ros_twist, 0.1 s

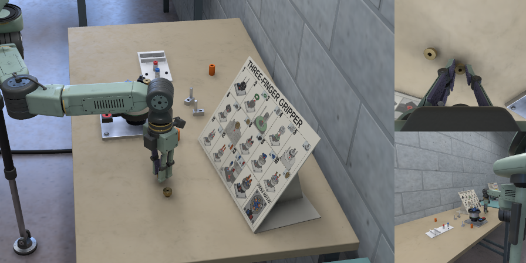R 746 -330 34, 0 0 -100, -77 64 0, 22. Base. Camera 923 -1683 1139, -5 81 -58, 100 8 3

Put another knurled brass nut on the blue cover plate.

twist: {linear: {x: -0.004, y: 0.022, z: 0.136}, angular: {x: 0.01, y: 0.01, z: 0.92}}
gripper: {position: 0.013}
cmd_vel: {linear: {x: 0.000, y: 0.000}, angular: {z: 0.00}}
